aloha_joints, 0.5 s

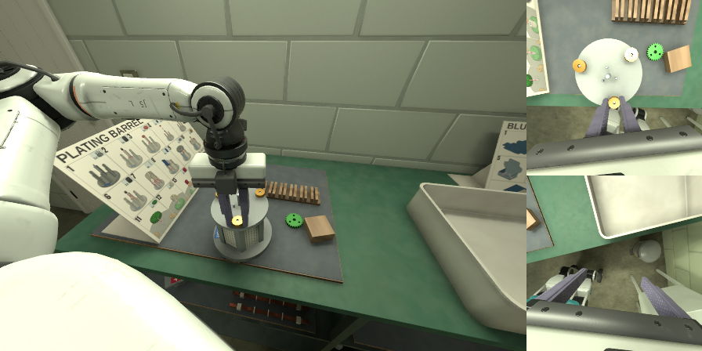R joints -12 130 27 103 -49 90 -153, 383 -348 290, 0 0 -100, 0 -100 0, 128. L joints 121 61 -105 131 -71 90 -81, 328 233 160, 0 -1 -100, 52 -85 1, 25. Torso joints 368. Head 32 38. Camera 143 46 490, 67 42 -62, 53 -85 0
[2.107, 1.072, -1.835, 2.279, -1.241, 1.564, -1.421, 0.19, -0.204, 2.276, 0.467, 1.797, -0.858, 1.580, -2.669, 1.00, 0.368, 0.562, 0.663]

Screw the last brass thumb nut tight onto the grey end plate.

[2.016, 1.074, -1.734, 2.276, -1.264, 1.609, -2.437, 0.00, -0.205, 2.276, 0.467, 1.796, -0.858, 1.579, -2.669, 1.00, 0.368, 0.562, 0.663]
